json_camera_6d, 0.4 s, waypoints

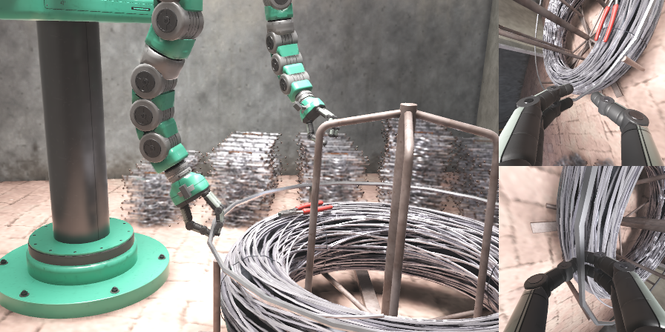R -84 153 1232, 51 85 10, 86 -50 -13, 0, tips 0 -10 145, 12 6 145, -12 6 146. L 247 -91 1644, 39 80 -45, -58 60 55, 25, tips 0 22 146, 12 -20 147, -12 -20 147. Camera 771, 2 -97 -25
{"right": {"position": [-0.084, 0.153, 1.232], "rotation": [0.058, -0.148, 0.987, 0.858, -0.498, -0.125], "gripper": 0.000, "thumb": [0.000, -0.010, 0.145], "index": [0.012, 0.006, 0.145], "middle": [-0.012, 0.006, 0.146]}, "left": {"position": [0.247, -0.091, 1.644], "rotation": [-0.715, -0.044, -0.698, -0.577, 0.600, 0.554], "gripper": 0.025, "thumb": [0.000, 0.022, 0.146], "index": [0.012, -0.020, 0.147], "middle": [-0.012, -0.020, 0.147]}}

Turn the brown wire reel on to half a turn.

{"right": {"position": [-0.071, 0.180, 1.110], "rotation": [-0.123, 0.019, 0.992, 0.841, -0.528, 0.114], "gripper": 0.000, "thumb": [0.000, 0.013, 0.131], "index": [0.012, -0.007, 0.138], "middle": [-0.012, -0.009, 0.137]}, "left": {"position": [0.249, -0.053, 1.638], "rotation": [-0.825, 0.162, -0.542, -0.417, 0.473, 0.776], "gripper": 0.025, "thumb": [0.000, 0.022, 0.145], "index": [0.012, -0.020, 0.146], "middle": [-0.012, -0.020, 0.146]}}
